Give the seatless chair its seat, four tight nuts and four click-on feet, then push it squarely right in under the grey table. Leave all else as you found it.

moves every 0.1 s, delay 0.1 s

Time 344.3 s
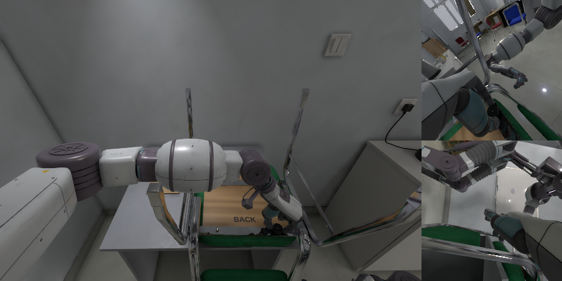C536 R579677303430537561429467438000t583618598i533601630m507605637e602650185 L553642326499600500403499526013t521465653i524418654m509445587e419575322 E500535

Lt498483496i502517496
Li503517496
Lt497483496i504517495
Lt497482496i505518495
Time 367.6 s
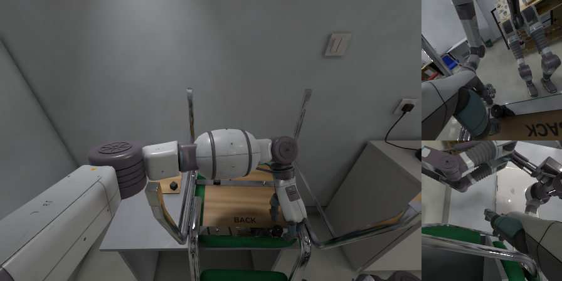C536 R579677303430537561429467438000t583618598i533601630m507605637e602650185 L555639325501600500467500594025t522473653i522411655m509446589e444577325 E500535

L478461515500489501500m500500503e471477504
L467464519499485500500e458479501
L458471521499482500500e447485497
L453474522499480500500m500499501e442487492
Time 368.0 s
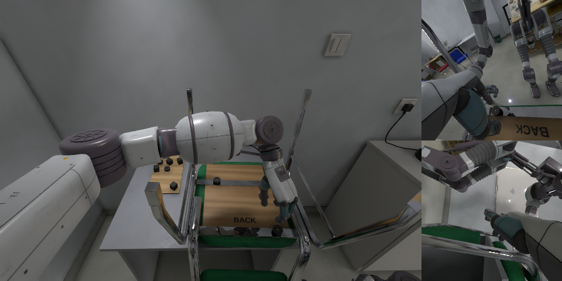C536 R579678303430537561429467438000t583618598i533601630m507605637e601650185 L544624331500600500451500587025t522473653i522410655m509446592e432569326 E500535

L450478522499480500500e441489488
L449477522500480500500e441487485
L449479521500480500500e444488483
L450479521499480500500e447487481
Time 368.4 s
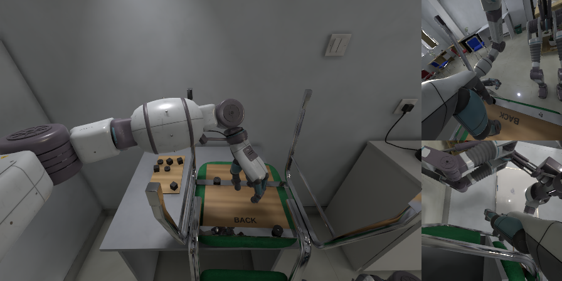C536 R579677303430537561429467438000t583618598i533601630m507605637e602650185 L523614340500600500428500569025t522474653i522410655m509446593e408563321 E500535

L450478522499480500500e450487479
L449478522500480500500e453487477
L450479522500480500500e455487475
L450480522500480500500e459486475
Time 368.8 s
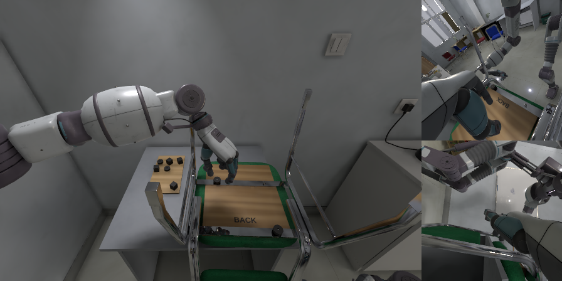C536 R579677303430537561429467438000t583618598i533601630m507605637e602650185 L502605349500600500411500545025t522474653i522410655m509445593e387558312 E500535

L452486523500480500500e463490475
L453494526500481501500e466494475
L455504530500480500500e473497478
L457512533500480500500
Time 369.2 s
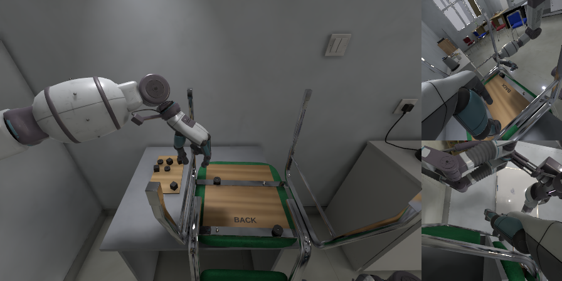C536 R579677303430537561429467438000t583618598i533601630m507605637e602650185 L482600359500600500402500518025t522474653i522410655m509445593e371553302 E500535

L458517534500480500500
L459520534500480501500
L459520535500480501500e486502486
L460520535501480500500e487500487
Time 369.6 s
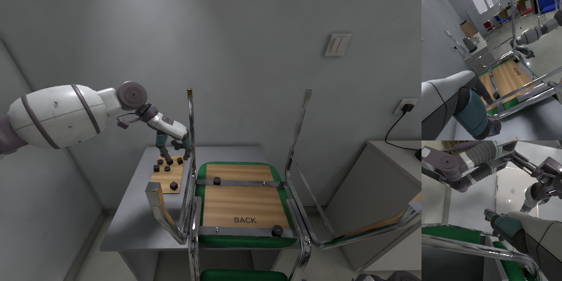C536 R579677303430537561429467438000t583618598i533601630m507605637e602650185 L467606371500600499400500493025t522474653i522410655m509445593e363555294 E500535

L462522535501480500500
L465526536501480500500
L471531537501481501500
L477536539501481501500
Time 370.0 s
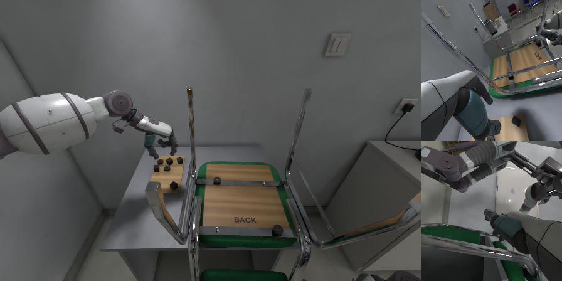C536 R579677303430537561429467438000t583618598i533601630m507605637e602650185 L449617388501600499408500461025t522474653i522410655m509445593e359556290 E500535

L482538540501482500500e510511508
L485540539501483500500
L487540535501485501500
L490542528501487501500
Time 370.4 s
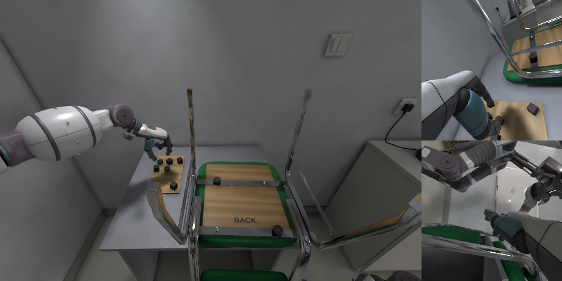C536 R579677303430537561429467438000t583618598i533601630m507605637e602650185 L440632403501600498421500439026t522474653i522410655m509445593e363561293 E500535

L494536519502491501500
L498527509e507509504
L500516503
L501507500501500500500
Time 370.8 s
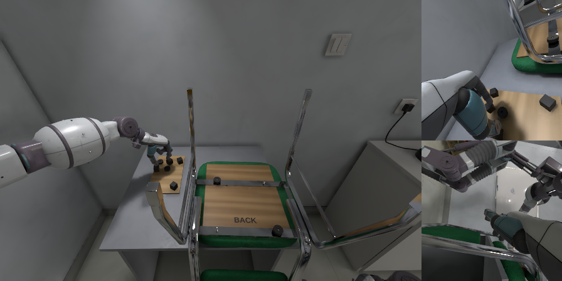C536 R579677303430537561429467438000t583618598i533601630m507605637e602650185 L438646410500600499428500431026t522474653i522410655m509445593e368568296 E500535

hold
hold
L501501500
L505506501
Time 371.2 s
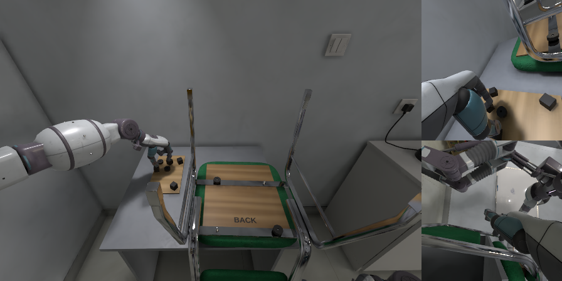C536 R579677303430537561429467438000t583618598i533601630m507605637e602650185 L438647410500600500428500431026t522474653i522410655m509445593e368568296 E500535

L509511501500501500500
L511517501500502500500
L509519501
L505518500
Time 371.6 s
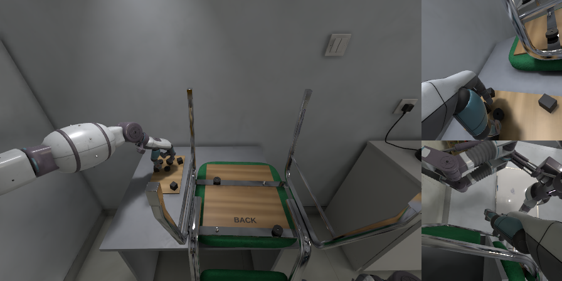C536 R579677303430537561429467438000t583618598i533601630m507605637e602650185 L441652410500600500426500432026t522474653i522410655m509445593e370571298 E500535

L501515499
L500511499
L500507500
hold
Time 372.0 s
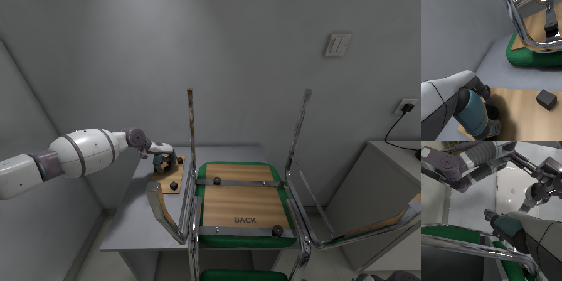C536 R579677303430537561429467438000t583618598i533601630m507605637e602650185 L442658410500600500426500432026t522474653i522410655m509445593e372574298 E500535

hold
Lt500499500i500502500
Lt499496500i500505500
Lt500492500i501508500
L500501500t500490500i501510500
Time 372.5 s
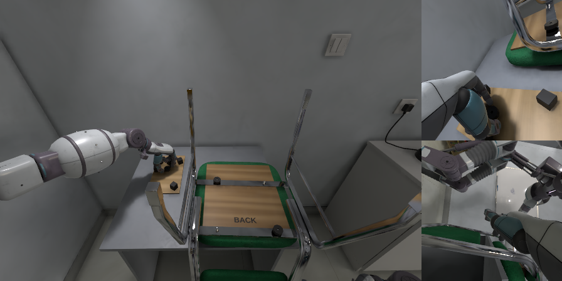C536 R579677303430537561429467438000t583618598i533601630m507605637e602650185 L442658410500600500426500432022t521471653i522413655m509445593e372575298 E500535

Lt500490500i501511500
Lt500502500i500501500
Lt500496499i501506498m500500498
Lt501488497i502512496m500501496
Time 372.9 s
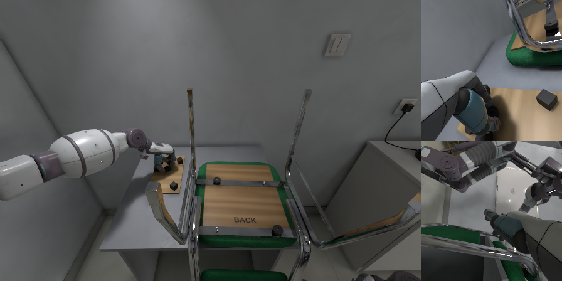C536 R579677303430537561429467438000t583618598i533601630m507605637e602650185 L442658410500600500426500432016t521468654i523418655m509445593e372575298 E500535

Lt502483495i503516495
Lm500500496
Lt502482495i502516495m500500496
Lm500500496
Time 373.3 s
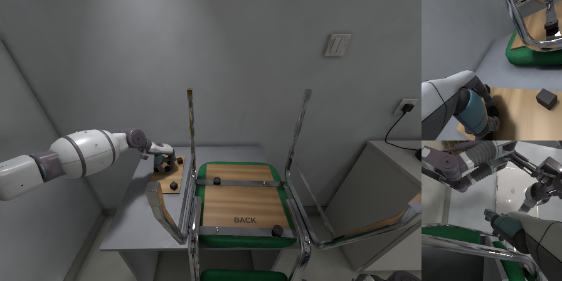C536 R579677303430537561429467438000t583618598i533601630m507605637e602650185 L442659410500600500426500432013t521466653i524420655m509446588e372575298 E500535

Lm500500496
L500498500m500500496
L500492500e498493501
L500484499m500500496e495488500
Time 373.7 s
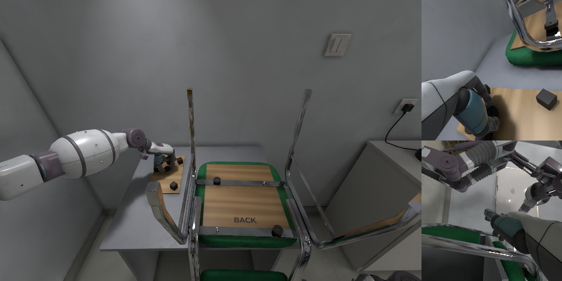C536 R579677303430537561429467438000t583618598i533601630m507605637e602650185 L442658410500600500426500432013t521466653i523420654m509446583e372575298 E500535

L501471494500501500500e490484497
L502462486500502500500e484481492
L502457477500503500500t503483496m500498498e479478487
L502457469499503500500
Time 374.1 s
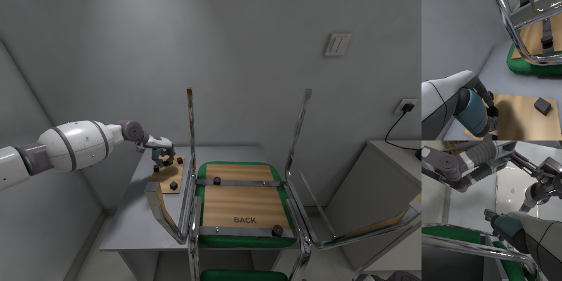C536 R579677303430537561429467438000t583618598i533601630m507605637e602650185 L443645406500600500425500434013t521466653i523420654m509446580e368568296 E500535

L503457465499504500500
L505459463499505500500
L508461463499504500500e480481482
L513464463499503499500e484482485
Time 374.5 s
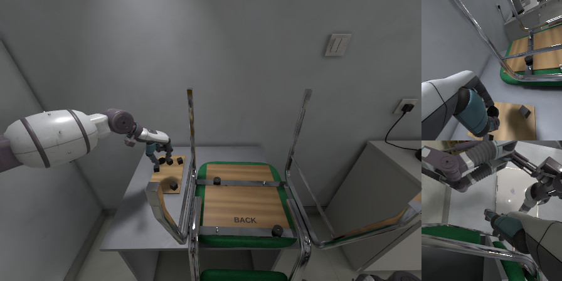C536 R579677303430537561429467438000t583618598i533601630m507605637e602650185 L444630394500600501422500437014t521466653i523420654m509444578e358560289 E500535

L522468463499503499500e489485489
L530473464
L535477465
L538478465
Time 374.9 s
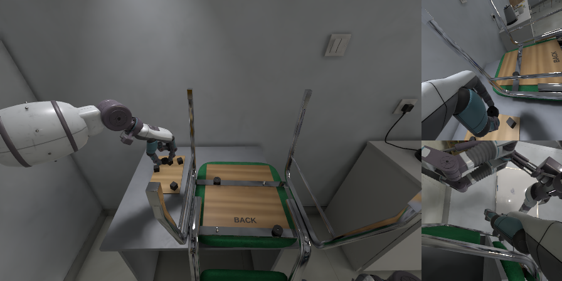C536 R579677303430537561429467438000t583618598i533601630m507605637e602650186 L454616377500600501420501440014t521466653i523420654m509444578e353554284 E500535

L539478466499501500500
L539480467e506489509
L541485475t504482496i502516496e513491516
L544492484e519496522
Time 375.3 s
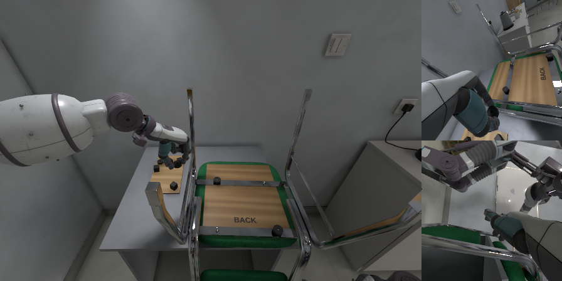C536 R579677303430537561429467438000t583618598i533601630m507605637e602650185 L470607363500600500419500441014t521466653i523420654m509444578e354550285 E500535

L549501496499501500500e528501530
L551509505499502500500e533505533
L553512510e539507535
L553514511e540507533
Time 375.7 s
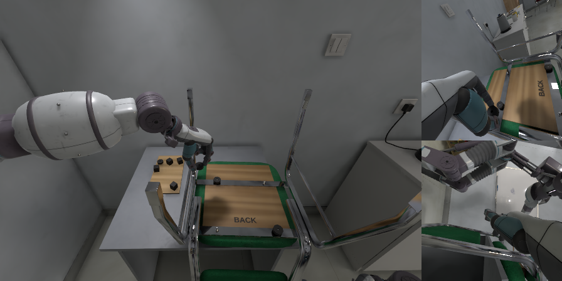C536 R579677303430537561429467438000t583618598i533601630m507605637e602650185 L491608363500600499418499442013t523465653i523419655m509444578e365550297 E500535

L553513512501501500500
L553512512
L553513512501501499500
L553514512500501499500e547507525
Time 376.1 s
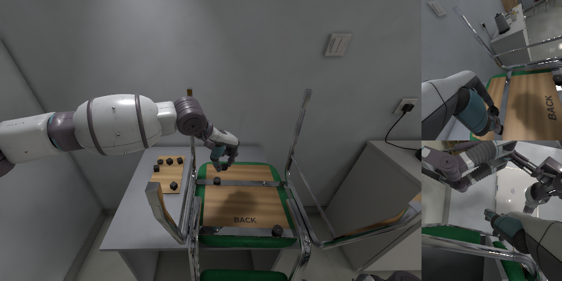C536 R579677303430537561429467438000t583618598i533601630m507605637e602650185 L513613368499600499418499443013t523465653i523419655m509444578e383553311 E500535

L553514513
L553512513501501500500
L553515513501502500500t501484496i503518495
L551515514e549509515
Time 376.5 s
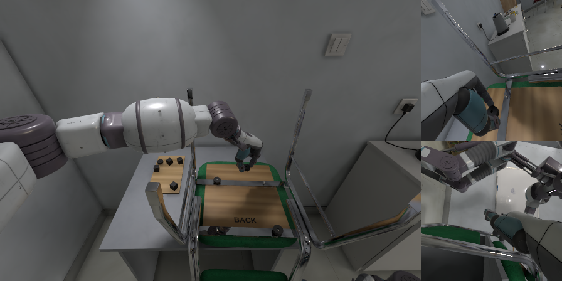C536 R579677303430537561429467438000t583618598i533601630m507605637e602650185 L532618372500600498417499444013t523465653i523419655m509444578e403557321 E500535

L544518513501501499500e543509511
L535520511501501499500
L522519508
L511515505
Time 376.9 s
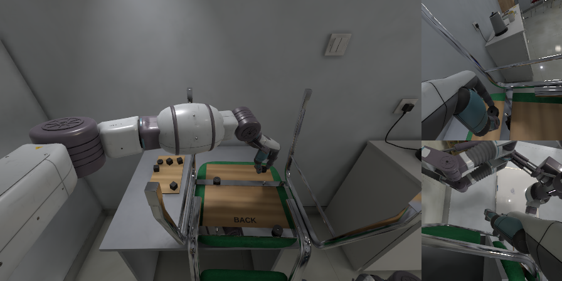C536 R579677303430537561429467438000t583618598i533601630m507605637e602650185 L552626378500600498416499446013t522465653i523419655m509444578e422561326 E500535

L503508502
L500503500501501499500
hold
L500500500501500500500
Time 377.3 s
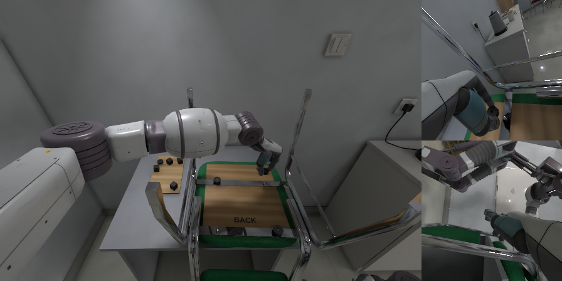C536 R579677303430537561429467438000t583618598i533601630m507605637e602650185 L554629379500600499415500447013t522465653i523419655m509444578e425564326 E500535

L500500500
hold
hold
hold
L501506496
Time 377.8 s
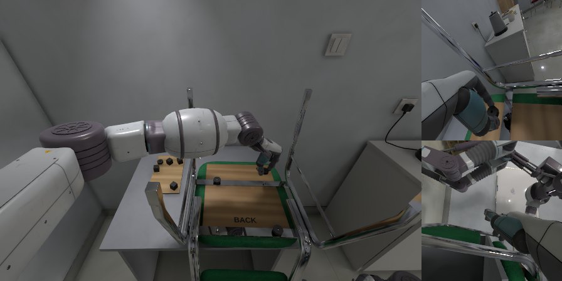C536 R579677303430537561429467438000t583618598i533601630m507605637e602650185 L554629379500600500416500446013t522465653i523419655m509444578e425564326 E500535

L502512492
L502517491
L501515493
L500510496e501502500
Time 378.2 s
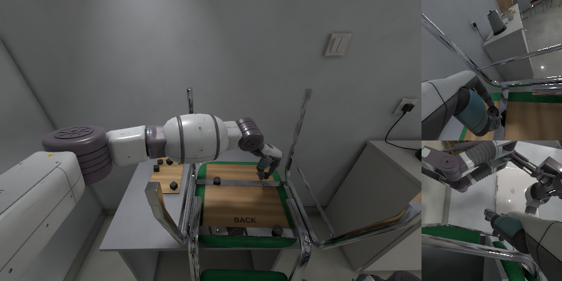C536 R579677303430537561429467438000t583618598i533601630m507605637e602650185 L554634376500600500416500446013t522465653i523419655m509444578e425566325 E500535

hold
hold
hold
L500501500t503483495
L500503500
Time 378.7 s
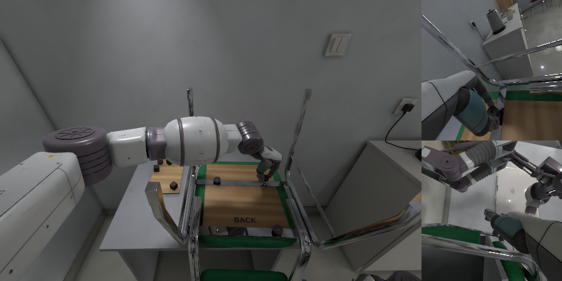C536 R579677303430537561429467438000t583618598i533601630m507605637e602650185 L554636375500600500416500446013t522465653i523419655m509444578e425566325 E500535

L500505500
L500505500
L500505500
L500505500
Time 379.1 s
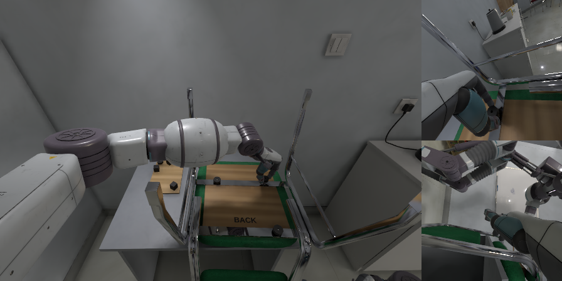C536 R579677303430537561429467438000t583618598i533601630m507605637e602650185 L554637375500600500416500446013t522465653i523419655m509444578e425567325 E500535

L500505500
L500505500
L500507500
L500500501
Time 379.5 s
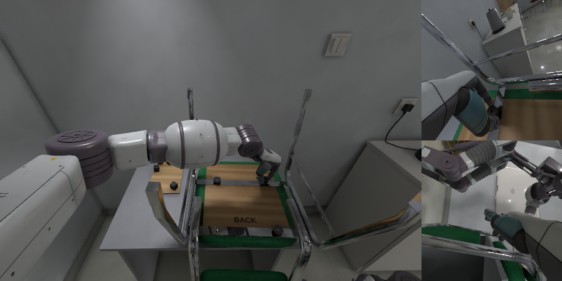C536 R579677303430537561429467438000t583618598i533601630m507605637e602650186 L555639375500600500416500446013t522465653i523420655m509444578e425568325 E500535

hold
hold
hold
hold
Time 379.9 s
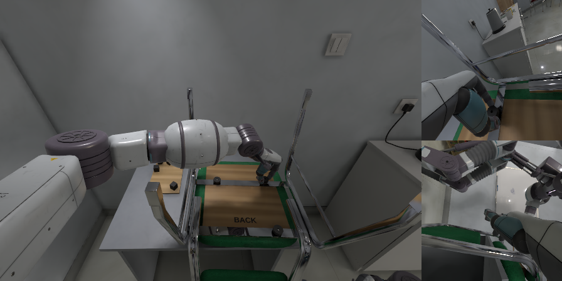C536 R579677303430537561429467438000t583618598i533601630m507605637e602650185 L555638375500600500416500446013t522465653i523420655m509444578e425568325 E500535

hold
L499492502
L498483505500499500500
L498477508500498500500
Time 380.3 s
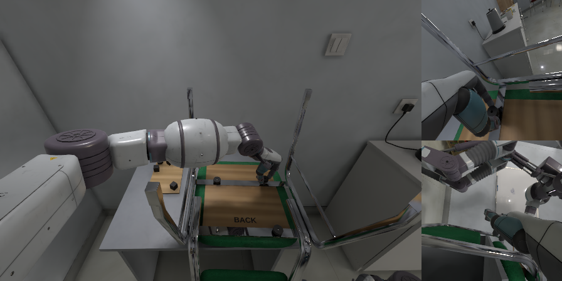C536 R579677303430537561429467438000t583618598i533601630m507605637e602650185 L554636376500600500416500446013t522465653i523420655m509444578e425568325 E500535

L498479508
L499488505
hold
L500500500
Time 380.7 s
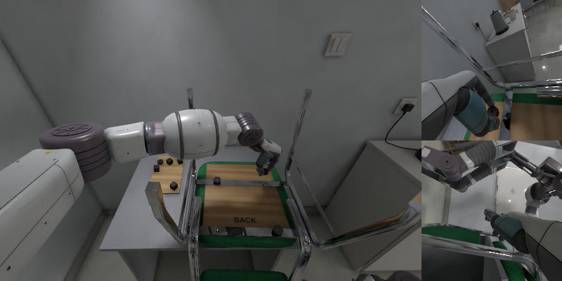C536 R579677303430537561429467438000t583618598i533601630m507605637e602650185 L553630378500600500417500445013t522465653i523420655m509444578e425564326 E500535

hold
L500500500
L501505496
L502510492e501501500
L502513491
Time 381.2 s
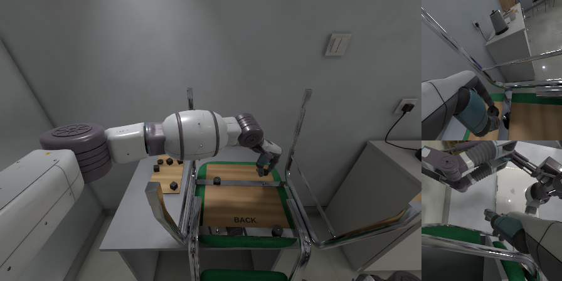C536 R579677303430537561429467438000t583618598i533601630m507605637e602650185 L554630378500600500417500445013t522465653i523420655m509444578e425565326 E500535

L501512493
L501509496
L500503499
hold
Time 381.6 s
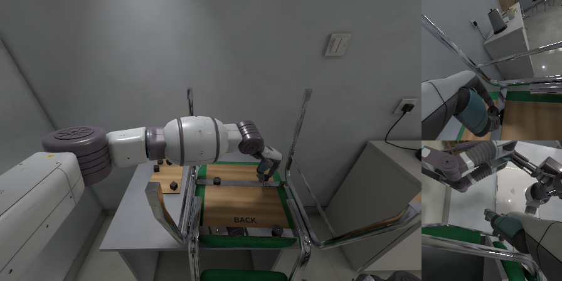C536 R579677303430537561429467438000t583618598i533601630m507605637e602650185 L554635375500600500417500445013t522465653i523420655m509444578e425566325 E500535

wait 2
L500502500
L500505500
L500506500
L500505500
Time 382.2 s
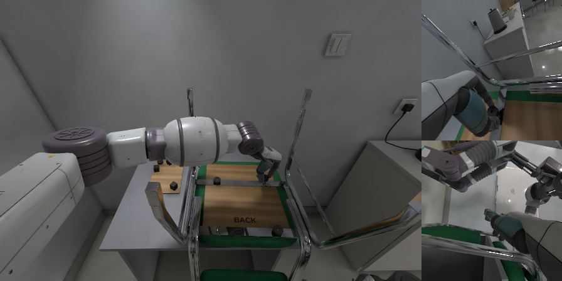C536 R579677303430537561429467438000t583618598i533601630m507605637e602650185 L554636375500600500416500445013t522465653i523420655m509444578e425567325 E500535

L500505500
L500505500
L501505500
L500504500
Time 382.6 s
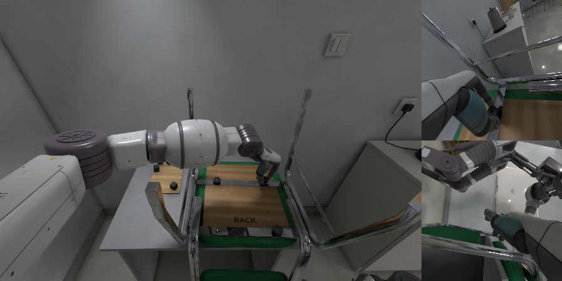C536 R579677303430537561429467438000t583618598i533601630m507605637e602650185 L554638375500600500416500445013t522465653i523420655m509444578e425568325 E500535

L500504500
hold
L500500500
hold
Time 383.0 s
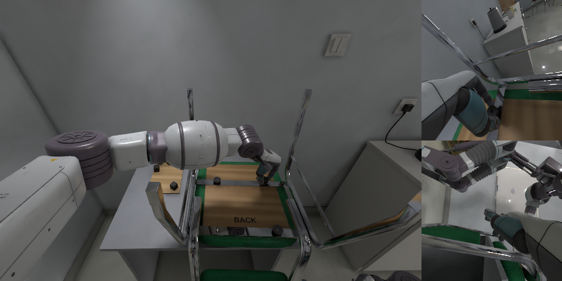C536 R579677303430537561429467438000t583618598i533601630m507605637e602650186 L554639375500600500416500445013t522465653i523420655m509444578e425569325 E500535

L500501501
hold
hold
hold
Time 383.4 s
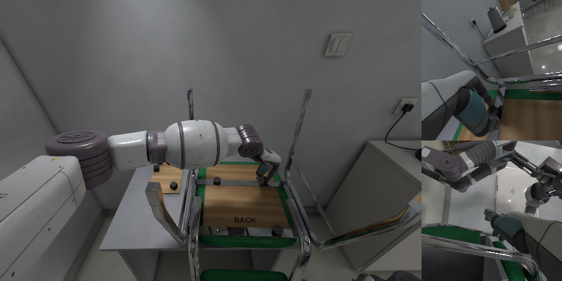C536 R579677303430537561429467438000t583618598i533601630m507605637e602650185 L554638375500600500416500445013t522465653i523420655m509444578e425569325 E500535

Lt501486496i502514496m500500501
L500501500t500498499i500502499m500500502
Lt500505500i500495500m500500503
Lm500500503
